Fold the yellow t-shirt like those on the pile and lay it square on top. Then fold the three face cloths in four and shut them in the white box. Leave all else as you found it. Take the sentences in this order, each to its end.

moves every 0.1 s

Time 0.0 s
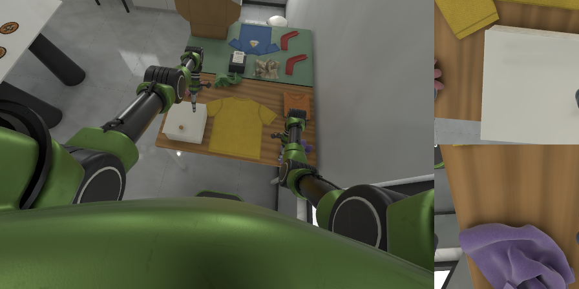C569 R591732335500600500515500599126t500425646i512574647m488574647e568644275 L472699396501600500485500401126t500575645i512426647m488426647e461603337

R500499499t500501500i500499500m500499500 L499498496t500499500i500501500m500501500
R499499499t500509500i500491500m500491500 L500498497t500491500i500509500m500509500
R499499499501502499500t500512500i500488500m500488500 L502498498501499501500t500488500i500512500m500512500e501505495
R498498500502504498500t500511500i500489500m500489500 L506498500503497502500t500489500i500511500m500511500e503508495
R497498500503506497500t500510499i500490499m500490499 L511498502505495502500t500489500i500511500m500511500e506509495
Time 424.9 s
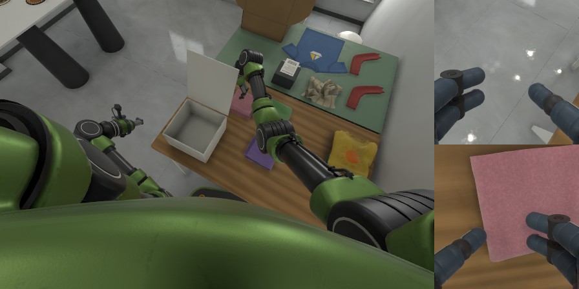C568 R528688397515599492587483454037t500472646i512526646m488526647e549627307 L403672349483572567598517508040t500529646i512472646m488472647e455653253

hold
R501499499
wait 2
R500500499
R499502500
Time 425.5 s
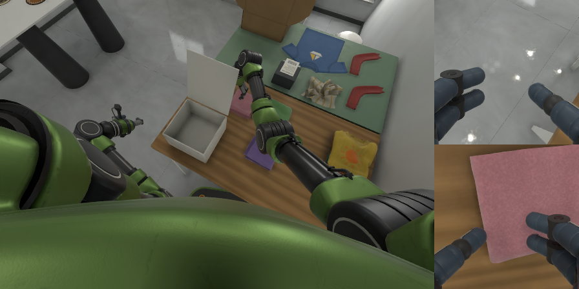C568 R528688396515598492587483454037t500472646i512526646m488526647e549627307 L403672349483572567598517508040t500529646i512472646m488472647e455653253

R498505500
R497508501500500499500
R496512501499500499500
R496515501499500498500
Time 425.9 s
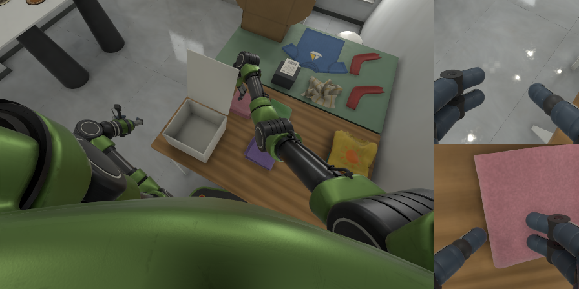C570 R526692390516598491587481454037t500472646i512526646m488526647e546626301 L402672342483572567598517508040t500529646i512472646m488472647e454654246

R498517500
R499517500
R500515499500500499500
R501513499
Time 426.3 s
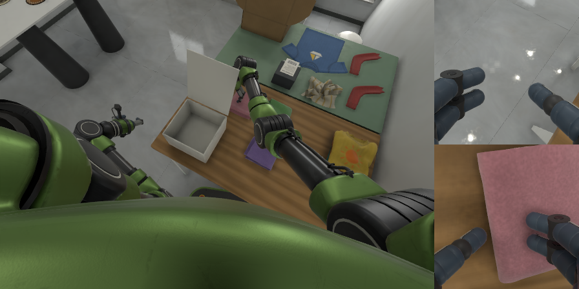C568 R526698397518598490586479454037t500472646i512526646m488526647e547623311 L403672349483572567598517508040t500529646i512472646m488472647e455653253

R501509499
R501505499
hold
Rm500501500
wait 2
R502501498500500500500t500505500i500496500m500496500
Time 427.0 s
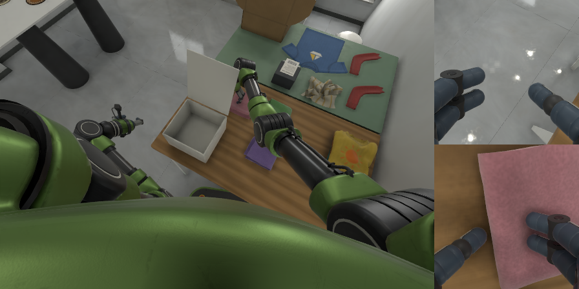C568 R527700398519598490586479454037t500472646i512526646m488526646e546622312 L403672349483572567598517508040t500529646i512472646m488472647e455653253

R503501498499500499500
R504501497499500498500t500505500i500496500m500496500
R504500497499500498500t500505500i500496500m500496500
R504500497499500498500t500505500i500496500m500496500
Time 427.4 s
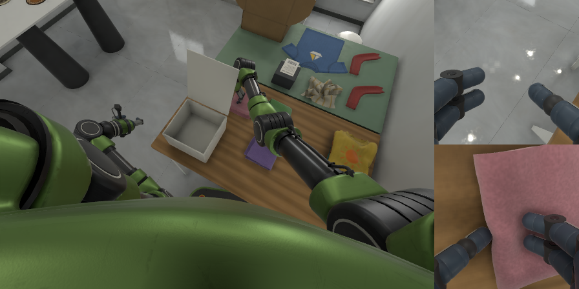C570 R526701390520597489586477454027t500478646i512522646m488522646e545623305 L402672342483572567598517508040t500529646i512472646m488472647e454654246

R504500497499500498500t500505500i500496500m500496500
R504500497499500498500t500505500i500496501m500496501
R504500497499500498500t500505500i500496501m500496501
R505500497499499498500t500505500i500496501m500496501
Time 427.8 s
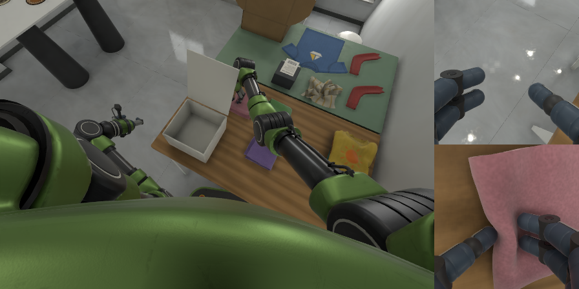C568 R528700397523597488585474454017t500483646i512518647m488518647e546621312 L403672349483572567598517508040t500529646i512472646m488472647e455653254

R505500496499499498500t500506500i500495500m500495500
R505500496499500498500t500506500i500494500m500494500
R504500496499500498500t500507500i500494500m500494500
R503500497t500503499i500494500m500494500
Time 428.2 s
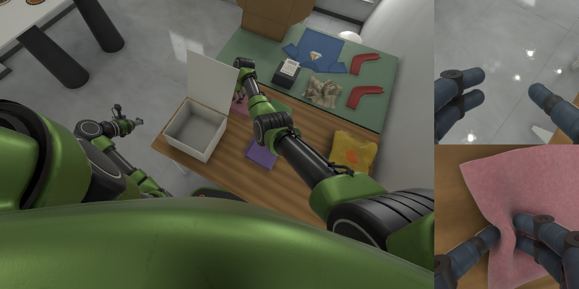C568 R530699396525596487585472455011t500486647i512514647m488514647e546621312 L403672349483572567598517508040t500529646i512472646m488472647e456653254

Ri500493499m500493499
Ri500492499m500492499
Ri500497499m500492499
Rt500512496i500493497m500493497
Rt500524489i500483492m500484492
